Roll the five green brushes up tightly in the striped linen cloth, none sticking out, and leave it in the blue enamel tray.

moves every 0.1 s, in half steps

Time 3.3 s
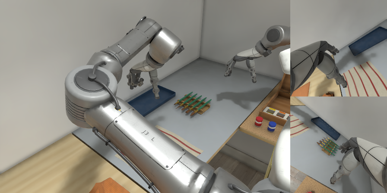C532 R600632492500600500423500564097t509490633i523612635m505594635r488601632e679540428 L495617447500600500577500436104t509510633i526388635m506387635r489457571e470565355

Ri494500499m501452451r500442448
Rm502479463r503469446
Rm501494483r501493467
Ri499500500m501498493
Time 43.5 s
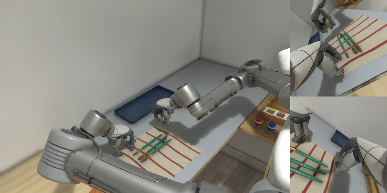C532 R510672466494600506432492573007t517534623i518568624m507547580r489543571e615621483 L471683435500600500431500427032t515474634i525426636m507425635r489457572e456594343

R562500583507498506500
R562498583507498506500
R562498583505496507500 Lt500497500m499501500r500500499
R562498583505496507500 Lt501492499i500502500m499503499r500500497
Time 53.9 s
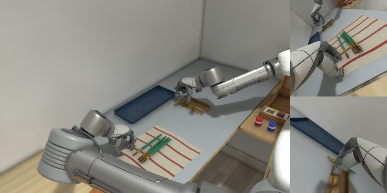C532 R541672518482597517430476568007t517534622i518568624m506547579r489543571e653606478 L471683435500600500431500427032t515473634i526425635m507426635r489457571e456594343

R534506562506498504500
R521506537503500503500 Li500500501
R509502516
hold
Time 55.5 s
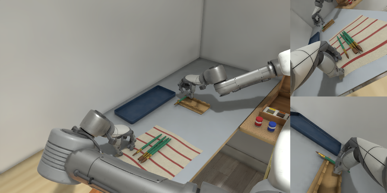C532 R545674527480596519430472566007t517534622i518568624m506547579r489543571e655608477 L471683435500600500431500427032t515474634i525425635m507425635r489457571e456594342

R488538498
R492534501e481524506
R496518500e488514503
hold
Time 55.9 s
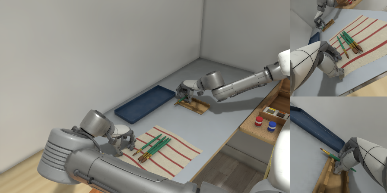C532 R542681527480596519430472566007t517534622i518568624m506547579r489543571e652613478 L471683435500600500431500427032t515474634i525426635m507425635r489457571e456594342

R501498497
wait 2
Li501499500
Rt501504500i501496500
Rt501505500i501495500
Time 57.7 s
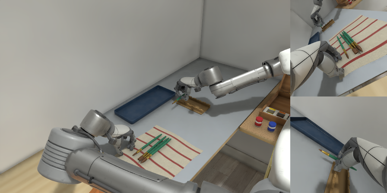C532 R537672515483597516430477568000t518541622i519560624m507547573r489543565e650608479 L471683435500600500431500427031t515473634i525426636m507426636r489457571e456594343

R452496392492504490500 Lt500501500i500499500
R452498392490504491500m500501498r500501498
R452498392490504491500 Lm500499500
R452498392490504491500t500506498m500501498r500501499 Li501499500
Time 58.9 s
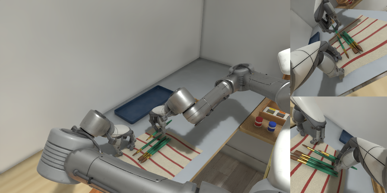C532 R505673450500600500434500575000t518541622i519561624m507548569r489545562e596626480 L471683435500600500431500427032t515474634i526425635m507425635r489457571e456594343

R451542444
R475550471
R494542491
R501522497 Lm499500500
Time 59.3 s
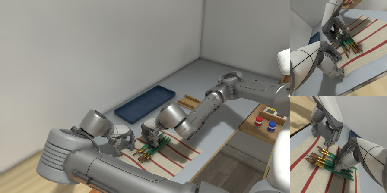C532 R498682442500600500434500575000t518541622i519561624m507548569r489545562e587633475 L471683435500600500431500427032t515474634i526425635m508425635r489457571e456594343

hold
hold
Li499500500m500501500
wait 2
R501498502
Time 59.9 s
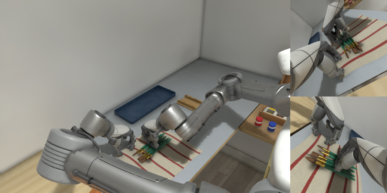C532 R498683442500600500434500575000t518541622i519561624m507548569r489545562e588633475 L471683435500600500431500427032t515474634i525425635m507426635r489457571e456594343

hold
Rt500505497
Rt500505497 Li501500500
Rt500506498 Lt500499500
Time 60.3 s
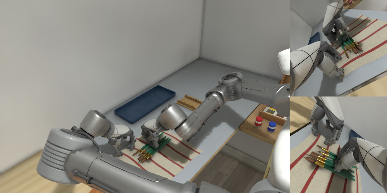C532 R498683443500600500434500575000t518541622i519561624m507548569r489545562e588633475 L471683435500600500431500427032t515474634i525425635m507426635r489457571e456594343

Rt500504499i501497499
Rt500501500i500499500
Rt500499500i500501500
hold
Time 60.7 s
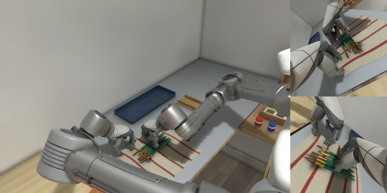C532 R498683443500600500434500575000t518540622i519561624m507548569r489545562e588633475 L471683435500600500431500427031t515473634i526425635m507426635r489457571e456594343

Rt500499500 Li500500501
Rt500497500i500503500m500500502r500499502 Lm500499501
Rt499494500i499506500m500499506r500499505
Rm500499508r500499506
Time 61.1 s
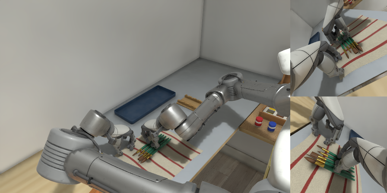C532 R498683443500600500434500575004t517536622i519566624m507547573r489544566e588633475 L471683435500600500431500427031t515473634i526426636m507425636r489457571e456594343

Rm500500507r500499506 Lm500500499
Rm500500505r500499504 Lt500501500
R502494499
R503472501r500500501 Li500499500
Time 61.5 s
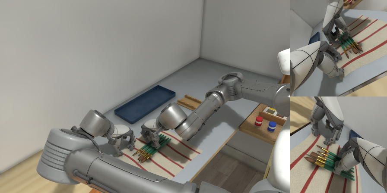C532 R498682443500600500434500575007t517534622i518568624m507547579r489543570e588633475 L471683435500600500431500427032t515474634i526426636m507425635r489457571e456594343

R502450504500498500500r500500501
R503448514500482500500e518458518 Lm500500501
R507460523500466500500m500500501e540452525 Li500499500
R509474527500452500500
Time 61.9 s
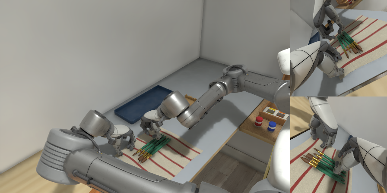C532 R499673447500600501422500563007t517534622i518568624m507547580r489543571e592625479 L471683435500600500431500427032t515474634i526426636m507425635r489457571e456594343

R508488525500442500500
R507496527500438500500
R507498532500438500500 Li500499500
R507498534498438501500
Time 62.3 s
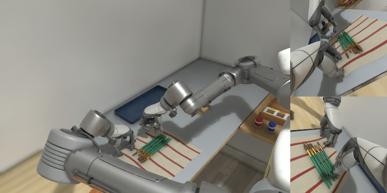C532 R500672452500600501404500529007t517534622i518568624m507546580r489543571e605618483 L471683435500600500431500427032t515474634i526426635m507426635r489457571e456594343

R509498533498438501500 Lm500499500
R509500533499436498500
R507498534499436498500
R507498534498438501500 Lt500499500
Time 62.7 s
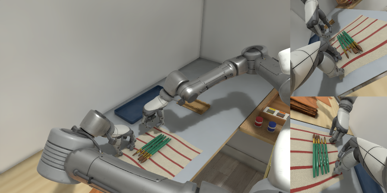C532 R502672459501600501401501483007t517534622i518568624m507546580r489543571e610607485 L471683435500600500431500427032t515474634i526426635m507425635r489457571e456594343

R508498536498440501500
R507498534500440500500 Li500499500
R507496532500440500500
R506496526500446500500
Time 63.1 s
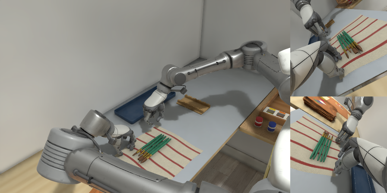C532 R503672468500600501421500439007t517534622i518568624m507546580r489543571e608602485 L471683435500600500431500427031t515473634i526425635m507425635r489457571e456594343

R505498517499456498500 Li500499500
R504498509499474498500
hold
hold
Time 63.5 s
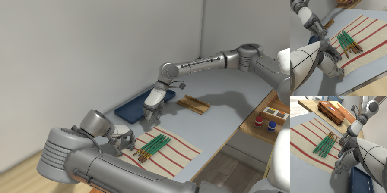C532 R504672470500600500431500427007t517534622i518568624m507546580r489543571e604604484 L471683435500600500431500427032t515473634i526425635m507425635r489457571e456594343

hold
Li500499501
Rt499496503i500506504m499500504
Rt497485510i499519511m499505524
Rt494469512i502533511m498529546
Rt493464507i505535506m498554548
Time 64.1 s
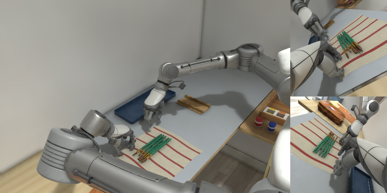C532 R504672470500600500431500427033t514520632i517587635m506552606r489543571e604604484 L471683435500600500431500427031t515473634i525426636m507425635r489457571e456594343

Rt495471501i506524500m498554530
Ri506511499m503540509
Ri504504499m503519501
Rt500498500
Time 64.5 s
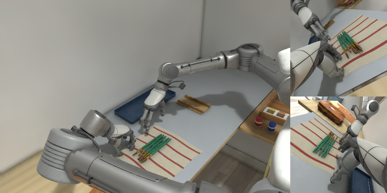C532 R504672470500600500431500427103t509491633i525612635m506610636r489543571e604604484 L471683435500600500431500427031t515473634i525426636m507425635r489457571e456594343

R501500497t500502500i501497500m501497499
R501504497t501506501i500493501m500492500
R502508499t502510501i500490501m500489500
R500512500t501509500i500490500m500489500
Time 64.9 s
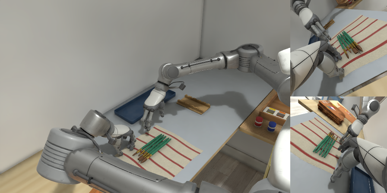C532 R504673470500600500431500427093t510496634i526605636m507604635r489543571e604605484 L471683435500600500431500427031t515473634i525426636m507425635r489457571e456594343

R499512498t501506500i500490500m500489500
R501512497502500499500i500490500m500489500
R501510497t500502498i500490500m500489500
R501510497t501505500i500490500m500489500
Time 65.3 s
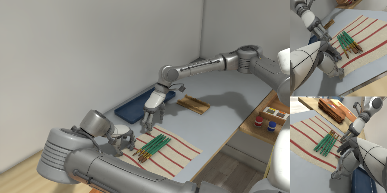C532 R504675470501600501431501427072t511502634i526592636m507590635r489543571e604606484 L471683435500600500431500427031t515473634i525426636m507425635r489457571e456594343

R501512497t501508500i500490500m500489500
R501512497500502500500t502510500i500489500m500489500e493504499
R501510497t502511500i500489500m500495500e491500499
R501508497t502511500i500494500m500495500e493504499
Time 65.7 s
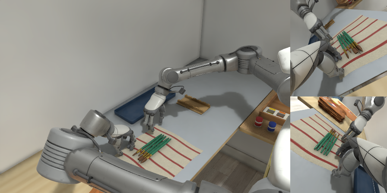C532 R504678470501600501431501428049t512513634i526579636m507577635r489543571e604607484 L471683435500600500431500427031t515473634i525426636m507425635r489457571e456594343

R501508497t502511500i500496500 Li501498500
R499506498t502510500
R499506498t500502499i500496499m500497499r500500499
R499506498t500499500i500499500m500499500r500501500
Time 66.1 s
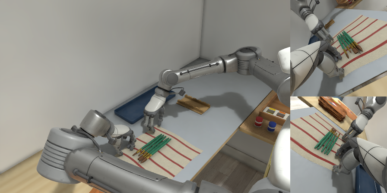C532 R504680470501600501431501428034t514525634i526574636m507574635r489543571e603608484 L471683435500600500431500427031t515473634i526425635m507425635r489457571e456594343

R501506497t500501500m500501500r500500501 Lt500501500
R501506497t500502500i499500500m499500500r500500501
R501506497t500507499i500497499m500497499r500500498 Li500499500m500501500
R501506497t500502500i500501500m500501500r500500499
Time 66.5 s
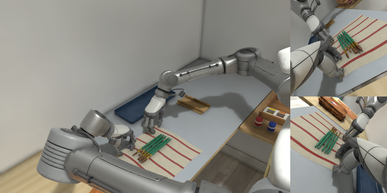C532 R504682470501600501431501428032t514526634i525573635m506574635r489544571e603609484 L471683435500600500431500427032t515473634i526425635m507425635r489457571e456594343

R501506497t500502500i501500500m501500500
R498504496t500499501i500502501m500502501r500500501 L502502499
R495502493i500501500 L505504502
Lm500499501
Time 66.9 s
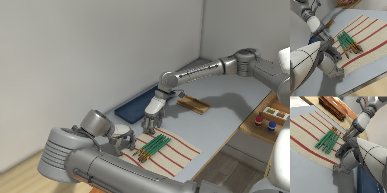C532 R504683469500600501431501428031t515527634i526573635m507574635r489544571e603609484 L471683436500600500431500427032t514475634i526425635m507426635r489457571e456594343

R498502496i500502500 Lt500499500i499499501
Ri500502500m500501500 Lt500498500
Lm500498501
Ri500502500 Lt500498500i500498501
Lm500497501
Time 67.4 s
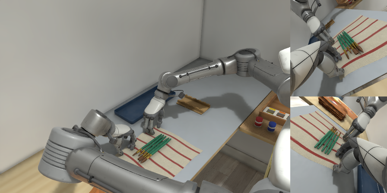C532 R503683469500600501431501428032t515527634i525575635m507574635r489544571e603610484 L472683436500600500431500428031t515473634i525426636m507426635r489457571e456594343

Rt500502500i500500501m500499500 Lt500497500i501501500m500501500
R498502494t501505500i500497500m500496500 L503504501t501495500i501505500m500505500
R494504491t501505500i500496500 L506502504t501495500
R494504490t501505500i500495500m500495500 L509502505t501495500i500505500m500505500
R494504491t501504500m500496500 L506502504t501495500i500505500m500505500
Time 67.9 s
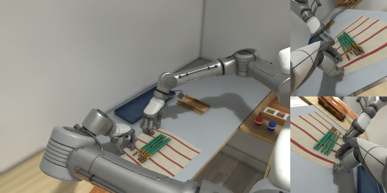C532 R502683468501600501430501428023t515531634i525570635m507570635r489544571e602610484 L473683437500600500431500427022t515470634i526432635m507431635r489457571e457594344

R495502493t501504500i500496500m500496500 L505502502t501495500i500505500m500505500
R497504493t501504500i500496500m500496500 L505502502t501494500i500505500m500505500
R497504493t501504500i500496500m500496500 L505502502t501494500i500505500m500505500
R497502493t501505500i500496500m500496500 L506502504t501493500i500505500m500505500
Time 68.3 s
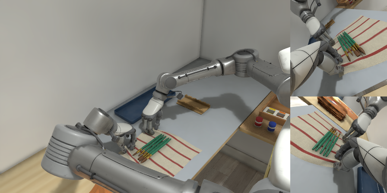C532 R501683467501600501431501428014t516535634i525564635m507565635r489544571e601610484 L474683438500600500431499427012t516466635i526438635m507437635r489457571e457593345

R497504493t501505500i500496500m500496500 L506502504t501492499i500505500m500505500
R498504494t501505500i500496500m500496500 L506502504t501492499i500505500m500505500
Rt501505500i500496500m500495500 Lt501492499i500505500m500505500
Rt501505500i500496500m500495500 Li500505500m500505500
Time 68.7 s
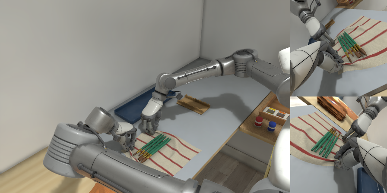C532 R501683467501600501431501428003t517540634i525560635m507560635r489544571e600610483 L474683439500600499431499428000t517459635i526445636m507444635r489457571e458594346

R500502496t501505500i500496500m500495500 L501502497t501495500i500505499m500505500
Rt501505500i500496500m500495500 Lt501493500m500505500
Rt501505500i500495500m500495500 Lt501494499i499503499m500503499
Rt500501499i500495499m500495499 Lt502486496i497507498m499507497r500500498
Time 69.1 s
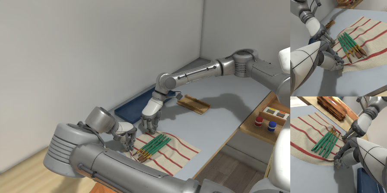C532 R501683466501600501430501428000t517542635i526557636m507556636r489544571e600610483 L475682439500600500431500428000t517459636i527447636m507446637r489457571e458594346

Rt501506498i499497499m500497498 Lt503479492i496510496m499510494r500500497
Rt502514496i498494498m499494497r500500498 Lt503477491i496511496m499512494
R502504499t502521494i498492497m499491496r500500497 Lt503477491r500500497
Rt503523492i497490496m499490495r500500497 Lt503477492r500500497
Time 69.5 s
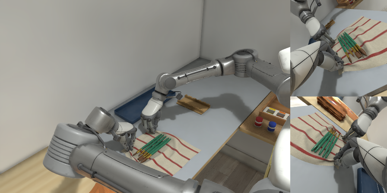C532 R501683466501600501431501428000t517542635i526555636m507555636r489544570e600610483 L475683439500600500431500428000t517459636i526447635m509447636r489457569e458594346

Rt503522492r500500497 Lt503476491r500500497
Rt503522492m498489494r500500497 Lt503476491r500499497
R506492493t503522492r500500497 L503492492t503476491r500499497
R511478491t503522492r500500497 L507476486t503476491r500499497
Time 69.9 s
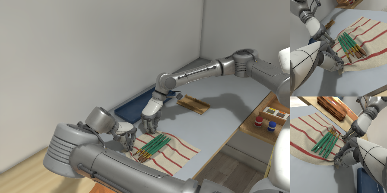C532 R501682466501600501431501428000t517544635i525556636m507555636r489544566e601610484 L475682439500600500431500428000t517459636i526448635m509447636r489456564e458593346

R513464490t502521492r500501497 L508462484t503476491r500499497
R514458488t502521492r500501497 L510458483t503476491
R511468489t502521492r500501497 L507468486t503476491r500499498
R507484495t502521492r500501498 L503484492t503476491r500499499
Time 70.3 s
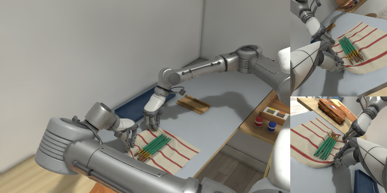C532 R503675464500600501431501428000t517544635i525556636m506555636r489545562e604606484 L477675436500600500431500427000t517459636i526448635m509447636r489455561e457587343

Rt502521492 Lt503476491r500499499
R499498498t502521492r500502499 L499498498t503476491
Rt502521492 Lt503476491
Rt502521492 Lt503476491
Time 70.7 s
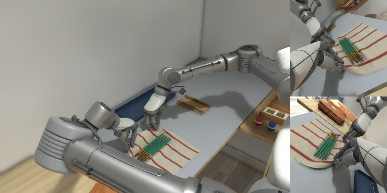C532 R503675465501600501431501428000t517544635i525556636m506555636r489547560e604606484 L477675436500600500431500427000t517459636i526448635m509447636r489454560e457586343

Rt502521492 Lt503476491
Rt502521492 Lt503476491
Rt502521492 Lt503476491
R500500496t502521492 Lt503476491
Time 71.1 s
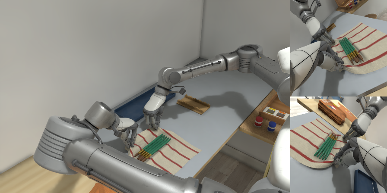C532 R504675464501600501431501428000t517544635i525556636m506555636r489547560e604606484 L477675436500600500431500427000t517459636i526448635m509447636r489454560e457586343

Rt502521492 Lt503476491
Rt502521492 Lt503476491
Rt502521492 Lt503476491
Rt502521492 Lt503476491
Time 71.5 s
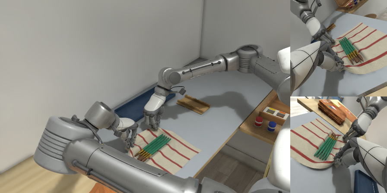C532 R504675464501600501431501428000t517544635i525556636m506555636r489547560e604606484 L477675436500600500431500427000t517459636i526448635m509447636r489454560e457586343

R506492493t502521492 L506494493t503476491
R520478479t502521492 L520480479t503476491
R534468467t502521492 L534468467t503476491
R545464458t502521492 L545464456t503476491
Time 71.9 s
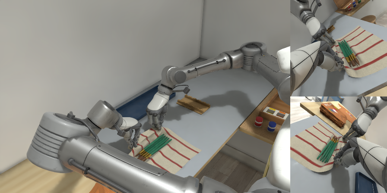C532 R508671460500600501431501428000t517544635i525556636m506555636r489547560e608603485 L481671432500600500431500427000t517459636i526448635m509447636r489454560e456582340

R548472452t502521492 L549474452t503476491
R549490450t502521492e533484502 L551492449t503476491
R549512450t502521492e530494501 L549512452t503476491
R546528453t502521492e526504500 L545528456t503476491
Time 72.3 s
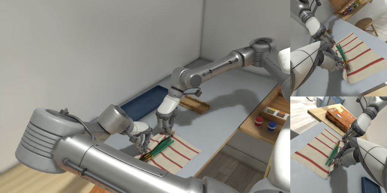C532 R519670450500600501431501428000t517544635i525556636m506555636r489547560e617599485 L492670422500600500431500427000t517459636i526448635m509447636r489454560e455575334

R541536462t502521492 L538536461t503476491
R528536473t502521492 L527536472t503476491
R517528482t502521492 L517528482t503476491
R507516491t502521492 L507514491t503476491
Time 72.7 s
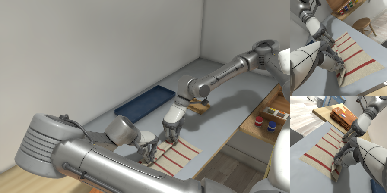C532 R524677445501600501431501428000t517544635i525556636m506555636r489547560e621602485 L497677417500600500431500427000t517459636i526448635m509447636r489454560e454578334

R502504495t502521492 L502504495t503476491
Rt502521492 Lt503476491
Rt502521492 L501498497t503476491
Rt502521492 Lt503476491
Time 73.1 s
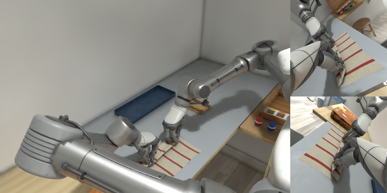C532 R524677445501600501431501428000t517544635i525556636m506555636r489547560e621603485 L497678417500600500431500427000t517459636i526448635m509447636r489454560e454578334

Rt502521492 Lt503476491
Rt502521492 Lt503476491
Rt502519493i498491497m500491495r500499500 Lt503478492i498508497m497509495
R501496497t500507496i500500499m500501498r500498504 L501496497t501490496i500498500m498499497r500501504
R501494497t498491499i500512501m500514500r500499505 Lt499506498i500485501m500484500r500502508
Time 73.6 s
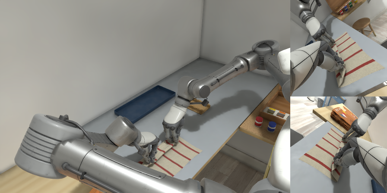C532 R524677445501600501431501428000t517544635i526557636m507556635r489545562e621602485 L497677417500600500431500427000t517459635i526447635m507445635r489454562e454578334

Rt497483499i501518500m500516500r500497508 L501494497t498514499i501479501m499478501r500501508
R499494498t497480500i499517500m500518500r500498507 Lt497517499i500479499m499481500r500501506
R499494498t498488500i500510499m500510500 L499494498t498511500i500488499m499491499r500501504
R500488496t499496500m500504500r500500503 L500488496m500498499
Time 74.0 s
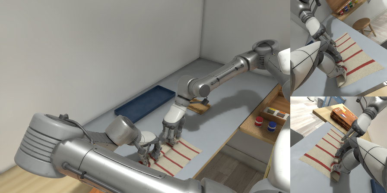C532 R524676445501600501431501428032t515526634i526574636m507575635r489543570e621602485 L497676417500600500431500427032t515474634i526425635m507425635r489456570e454578334

R504472494 L504472494
R516464487t500501500 L512464482t500499500
R540470471 L526468459t500499500
R561482458 L540482438
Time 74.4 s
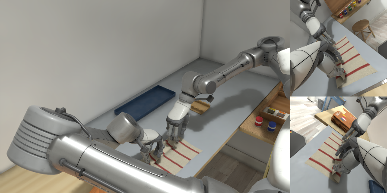C532 R529671441500600501431501428032t515527634i526575636m507575636r489543571e625599485 L501670411500600500431500427032t515473634i526425635m507425635r489457571e455572331

R571494452 L549494428
R569502452 L547502431
R557504459 L539504441
R538504467499498498500e526520496 L528502456
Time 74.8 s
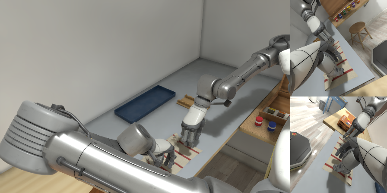C532 R542671433500600501431501428032t515527634i526575636m507575636r489543571e636597483 L510671398500600500431500427032t515473634i526425635m507425635r489457571e455566326

R520502479e524570495 L516502476e498500496
R510500492500500500500e525592492 L506502489
R507500501e516566491
Re503522497 L501498497
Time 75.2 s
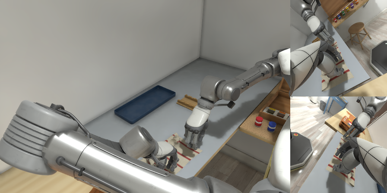C532 R545671432501600501431501428032t515527634i526575636m507575636r489543571e641610482 L511671397500600500431500427032t515473634i526425635m507425635r489457571e455566325

R499498498
hold
hold
R494526500 L492526501
